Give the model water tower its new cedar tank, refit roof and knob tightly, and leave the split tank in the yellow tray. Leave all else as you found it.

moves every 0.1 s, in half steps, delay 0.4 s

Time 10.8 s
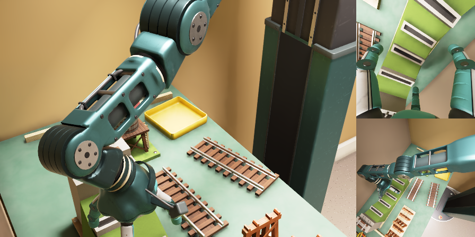C537 R472650367500600500415500447148t500416653i573542653m427542653e491571410

hold
R497498497500490502500t500506500i495497500m505497500
R492496492496474507500t500512500i490494500m510494500
R485490486495452511500t500511500i490494500m510494500
R482486481497432514500t500509500i491495500m509495500
R479476477501416515500t500506500i491495500m509495500
R480470479506404512500t500505500i491495500m509495500
R481464485512402509500t500505500i491495500m509495500e526482477
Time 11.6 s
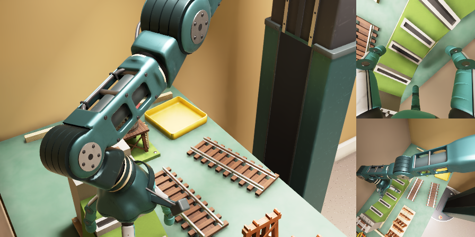C537 R471649366497600498423496436134t500424653i565538653m435538653e491570409

R479460491519406506500t500507500i491495500m509495500e527498488
R478458497523414505500t500508500i491495500m509495500e524508495
R477458503526422502500t500508500i490494500m510494500
R475460513527432500500t500508500i490494500m510494500
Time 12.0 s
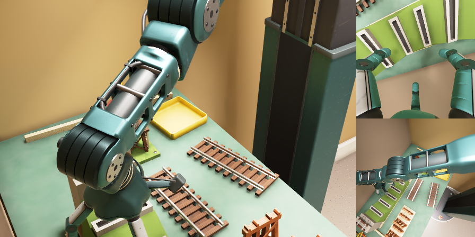C537 R466644362490599495478493403113t500433653i555532653m445532653e495562403

R473460519525442499500t500508500i490494500m510494500
R473466531523452499500t500508500i490494500m510494500
R469468538519458496500t500508500i489494500m511494500
R469472546516466493500t500511500i495497500m505497500
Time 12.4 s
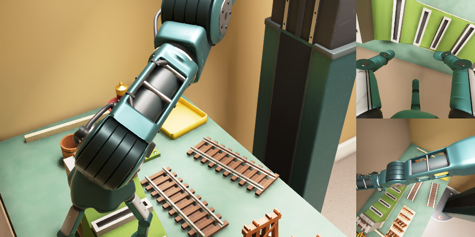C537 R461635362489599505538509408090t500442653i544526653m456526653e499562401

R469474555512474492500t500512500i495497500m505497500
R469480563506478493500t500512500
R470482569502480492500t500504499i492495498m508495498
R471484575498482491500t500514495i480489492m520489492
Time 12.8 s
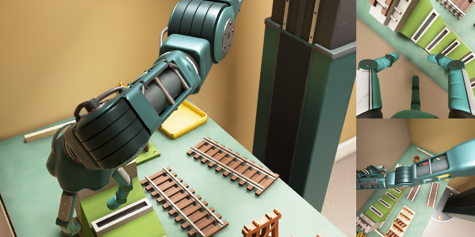C537 R454627369487598516568521429065t500452653i532519653m468519653e501572406

R472486580494484490500t500503499i498499499m502499499
R471488582492488492500t500502501i506503502m494503502
R471488584491488494500
R472488586491490494500
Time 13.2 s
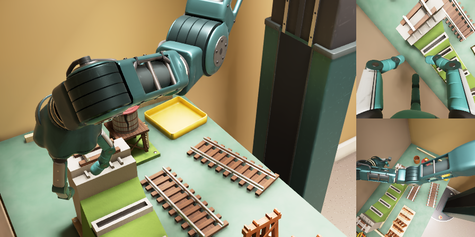C537 R448623382490598517579519442049t500463652i527515652m473515652e500584416

R476488587491492496500i502501500m498501500
R478488589491496496500
R480488590493498496500
R485488593495500497500
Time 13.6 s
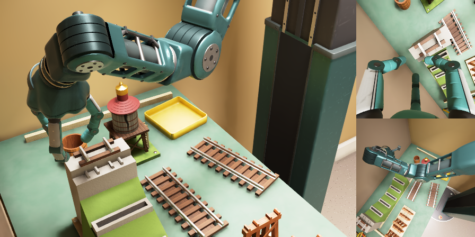C537 R442620400494599510585510449048t500467652i528516653m472516653e498594429

R489490594495502497500
R494492589
R498492582498504498500
R501492568498504498500
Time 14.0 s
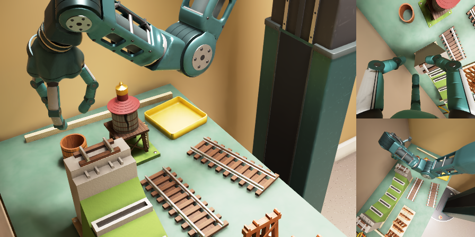C537 R437617419497600503587504451049t500467653i529516652m471516652e496599441

R502496554498504498500
R504498538500504498500
R503498523
R502498511
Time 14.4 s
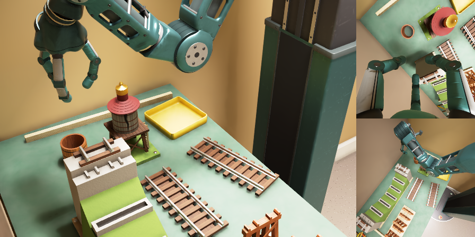C537 R436616438499600500586501449049t500467653i529516652m471516652e495602451

hold
hold
hold
B495500500
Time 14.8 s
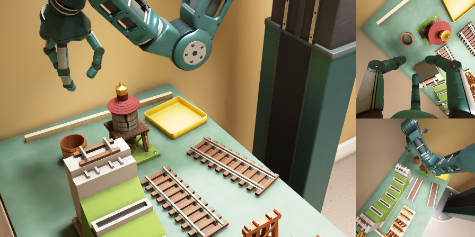C537 R437615445500600500585500448049t500467653i529516652m471516652e495603456

B482500500
B466500500
B454500500
B450500501
B452500501
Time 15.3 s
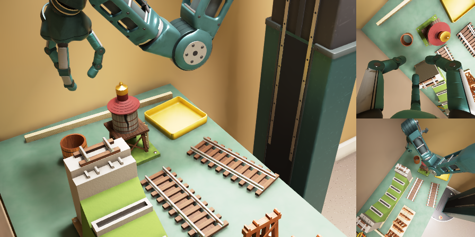C537 R438615446500600500585500448049t500467653i529516652m471516652e495603456

B462500500
B477500500
hold
hold
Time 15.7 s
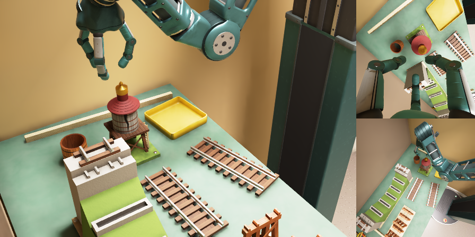C537 R455615457500600500585500448049t500467653i529516652m471516652e510603465

hold
hold
hold
hold
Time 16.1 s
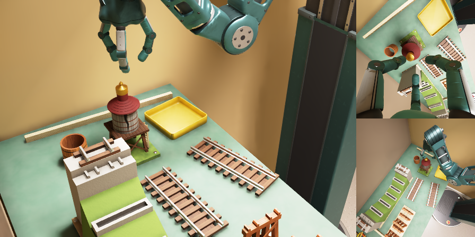C537 R462615461500600500585500448049t500467653i529516652m471517652e520603471

hold
hold
R494516499500512500500
R492530498500522500500
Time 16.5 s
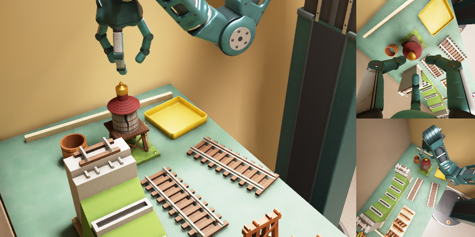C537 R462615460500600500585500448049t500467653i529516652m471516652e519603471

R492538498500528500500
R492540500500532500500
R492538500500530500500
R492532498500524500500
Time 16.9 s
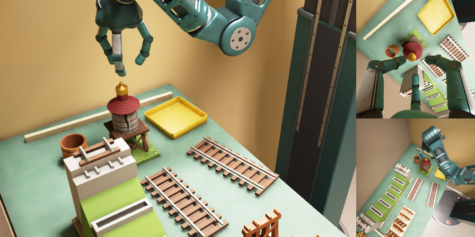C537 R461617460500600500582500443049t500467653i529516652m471517652e520604471

R494522499500516500500
R498512500500508500500
R500504500500504502500
hold
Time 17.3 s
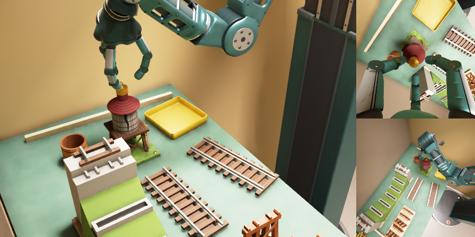C537 R459625460500600500568500427049t500467653i529516652m471516652e521604471

hold
hold
R498508498500506500500t500506500i496497500m504497500
R497516497500514500500t500512500i491495500m509495500
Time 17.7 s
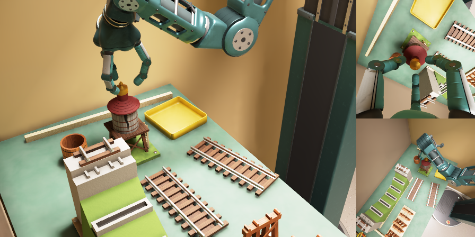C537 R459628460500600500563500422049t500467653i529516652m471517652e521604471

R497518495500516500500t500512500i490494500m510494500
R499516496500514500500t500511500i490494500m510494500
Rt500506500i496497500m504497500
R500504498t500500499i496497500m499500500
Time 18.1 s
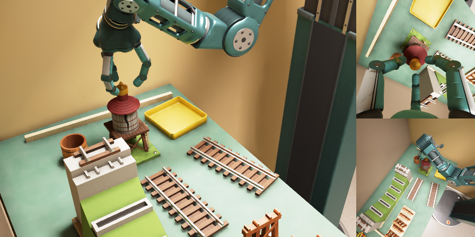C537 R459629460500600500561500421045t500470653i527516652m473516652e521604471

Rt500507496i493496496m508495496
Rt500518490i479488487m522487487
Rt500528485i469482477m533481477
R500500500500496498500t500524488i474485483m528484482
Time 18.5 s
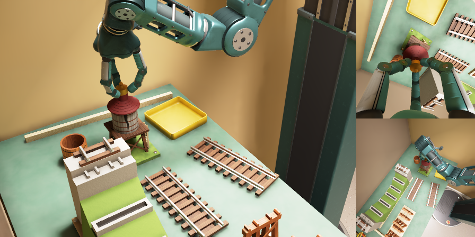C537 R458631459499600500554500416025t500480653i518510653m481511653e521604471

R500500498500478500500t500526486i472484480m530482479
R498500498500456500500t500524487i473485481m530482479
R500500498500430500500t500523488i475485483m528483482
R500500498500412500500t500525486i472484480m529482479
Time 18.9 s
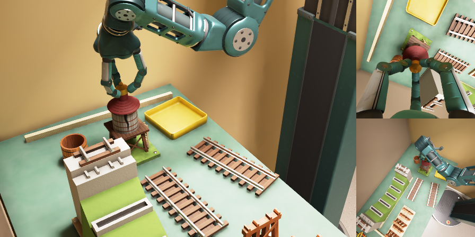C537 R458632459500600500554500416021t500482652i515509651m482510652e521604471

R502500500500404500500t500527484i470482477m532481476
R502500500500406500500t500528483i468482476m533481475
R502500498500428500500i469482476m532481475
R502500498500454500500t500528484m532481476
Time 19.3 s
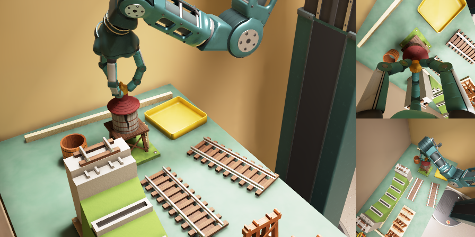C537 R458632459500600500582500443021t500482652i516509651m483510652e524606473

R502500500500478500500
hold
hold
R502500498t500521489i476486484m525485484
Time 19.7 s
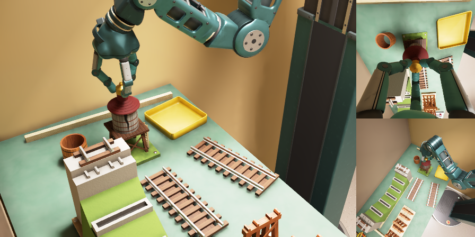C537 R458632459500600501600500499020t500482652i516509651m483510651e529608478

R503500497t500507497i491495496m509494496
Rt500499500i500500501m499500500
Rt500499500i501500500
R502502498t500499500i501501500m499501500
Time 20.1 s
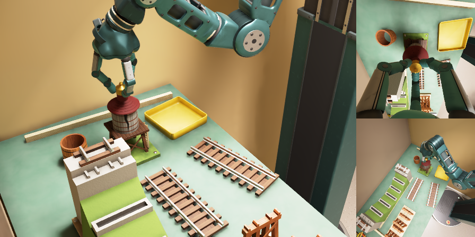C537 R458632459500600501600500505020t500482652i516509651m483510651e529608479

R503502495t500499500i501501499m498501500
R514502476498506500500t500495499i505503499m495503500
R519500463498510500500t500492499i507504499m494503500
R480500489500508500500t500493499i507504499
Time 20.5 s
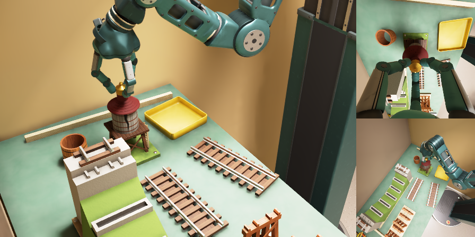C537 R458631459500600501600500505025t500479652i518510652m482511652e529608478

R444500530t500496500i504502500
R482498553t500500501i501500501
R544500549
R554502490i498499501
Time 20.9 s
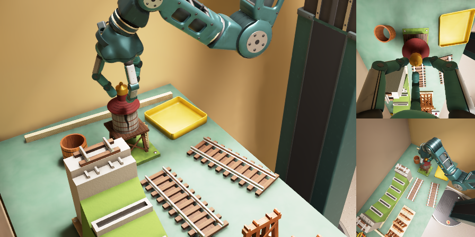C537 R460632455500600500600500501037t500473652i523513651m477513652e530609477

R521500437
R466498459
R435502514500500498500t500504499
R480502551
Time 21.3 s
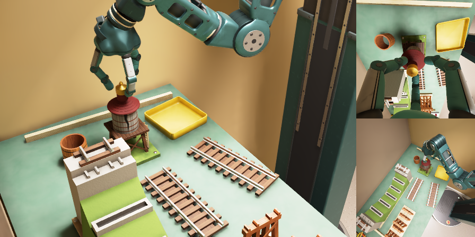C537 R460632463500600500600500499043t500471653i526515652m474515652e530609480

R544500549
R558500491
R523498437m503498500
R465498457t500500499
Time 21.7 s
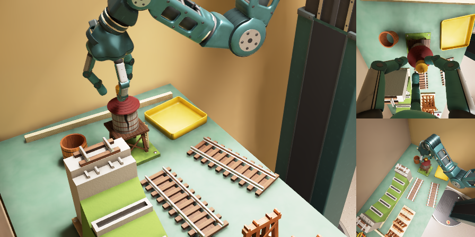C537 R454632459500600500600500499042t500471653i526515653m475514652e526607477

R436502512
R480502551t500501500
R546500550
R558500491
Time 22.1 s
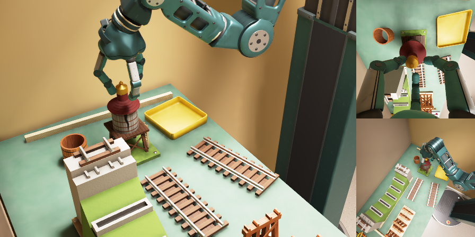C537 R461631456500600500600500500042t500470653i525515653m475514652e531609478

R523498437
R465500457
R434502512
R481502549
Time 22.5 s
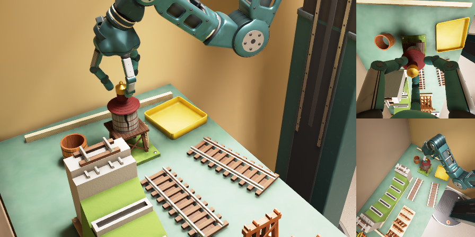C537 R460632463500600500600500499042t500472653i525515653m473515653e530609480

R546500550i498499499
R557498493
R523498437m503498499
R465500455
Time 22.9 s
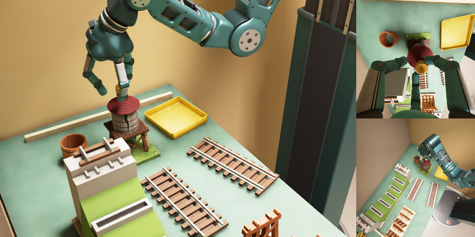C537 R454632459500600501600500499042t500471653i526515653m475514653e526607477

R434502512
R480502551
R546500550
R558498491
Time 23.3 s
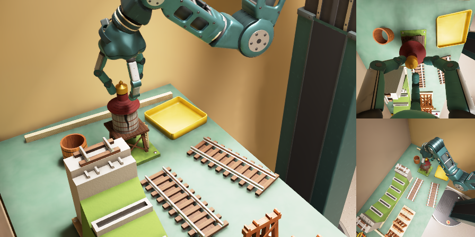C537 R461631456500600500600500500042t500469653i525514652m475514653e531609478

R523498437
R465500457
R434504512
R481502549
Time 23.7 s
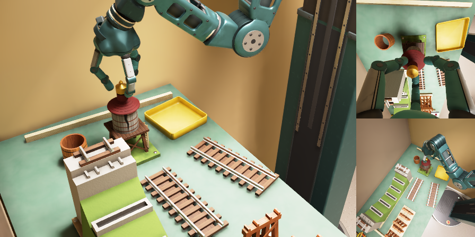C537 R460632463500600500600500499042t500472653i525515652m474515653e530609480

R546498550
R557498493
R523498437
R465500455
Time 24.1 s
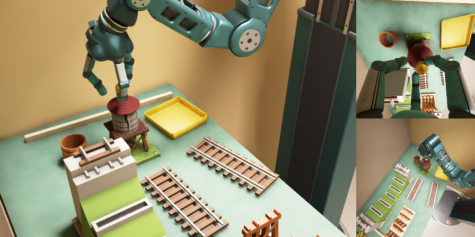C537 R454632459500600501600500499042t500471653i526515653m475514652e526607477

R434504512
R480502551
R546500550
R558498491
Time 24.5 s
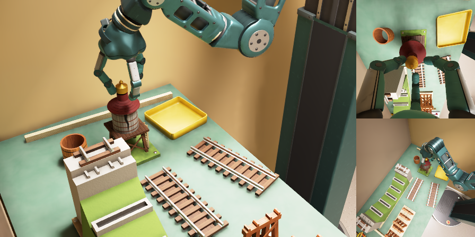C537 R461631456500600500600500500042t500469653i525515652m475514652e531609478

R523498435
R465500457
R433502514
R480500551
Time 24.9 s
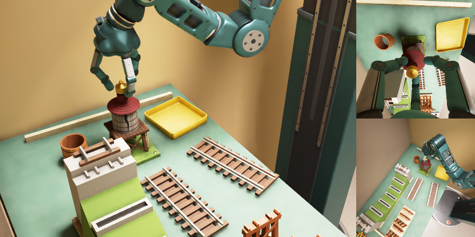C537 R460632463500600500600500499042t500472653i525515652m474515653e530609480

R546500550
R557498493
R523498437
R463500455
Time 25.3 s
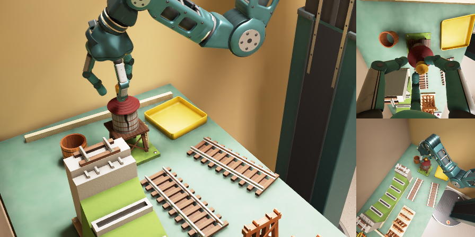C537 R454632459500600501600500499042t500471653i526515653m475514652e526607477

R434504512
R480502551
R548500550
R558498491
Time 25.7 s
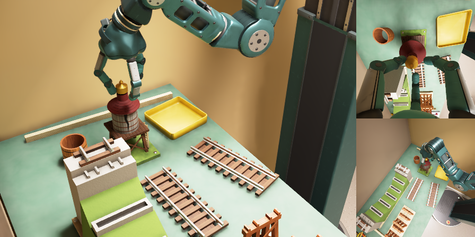C537 R461631456500600500600500500042t500469653i525515652m475514652e531609478

R521498437
R463500457
R433502514
R482500551
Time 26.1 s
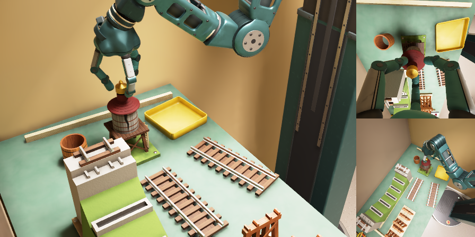C537 R460632463500600500600500499042t500472653i525515652m474515653e530609480

R548500550
R558500491
R525498436
R492494455502504500500
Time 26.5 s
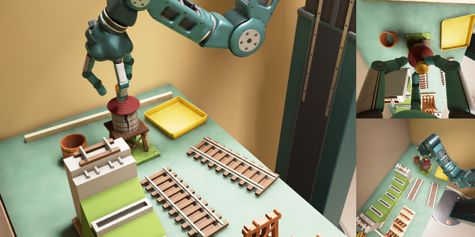C537 R453632459500600501600500499042t500471653i526515653m475514652e526607477

R475492509500506498500t500505498
R477492528t500501499
R492496519500502500500
hold
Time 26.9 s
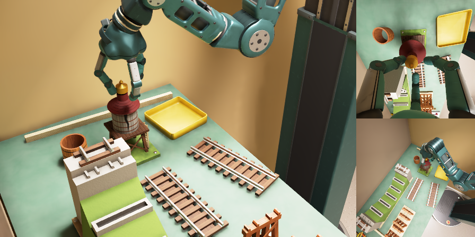C537 R462631456500600500600500499043t500469653i525515652m475514652e531609478

hold
hold
hold
R498500498
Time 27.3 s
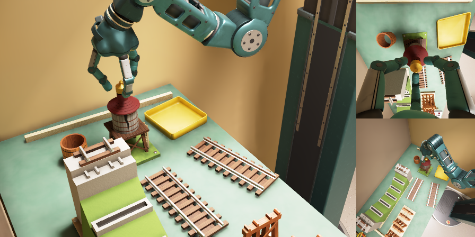C537 R458630460500600500600500496041t500472652i525515652m475514652e528608478

R498500500
hold
hold
hold
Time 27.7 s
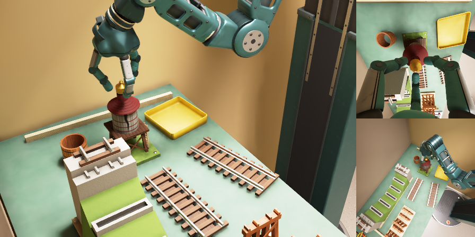C537 R458630459500600501600500496041t500471652i525515652m475514652e528608478

hold
Rt500505500i495497500m504498500
R500500500t500509500i491495500
Rt500504500i496498500m504498500
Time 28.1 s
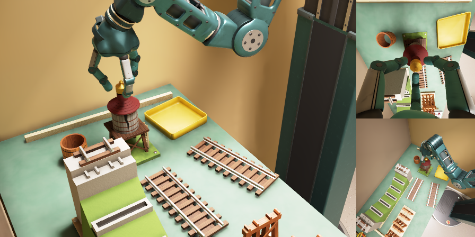C537 R458630459500600501600500496041t500471652i525515652m475514652e528608477

Rt500504500i496497500m504497500
Rt500503500i497498500m504498500
Rt500500501i499499500m501500500
Rt500509496i487492493m512493494
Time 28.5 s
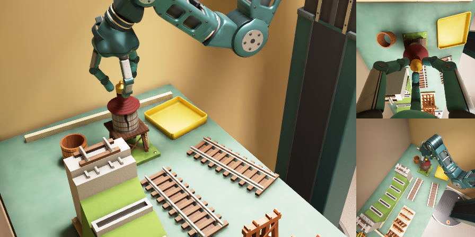C537 R458630459500600500600500496031t500477652i520512653m478513652e528608477

Rt500513493i482490489m516491490
R500498500500494500500t500509496i488493494m510494495
R500494500500484500500t500509496i487493494m510494495
R500492500500482500500t500511495i484491492m513492493
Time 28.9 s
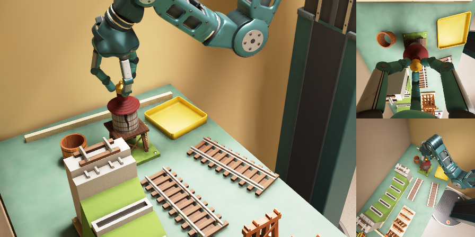C537 R458630459500600501600500496026t500479653i519511653m481511652e528608477

R500496500500488500500t500513494i483490490m515491492
Rt500512494
Ri484490491m514492492
hold
